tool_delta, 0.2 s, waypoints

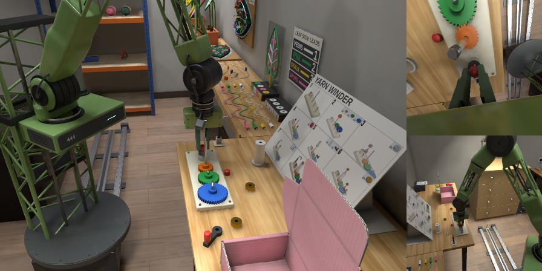R 0 528 865, 0 100 0, -99 0 -16, 17. Base. Camera 580, 0 48 88, 100 0 0

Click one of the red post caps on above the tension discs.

R500500506500500501492 B500500500
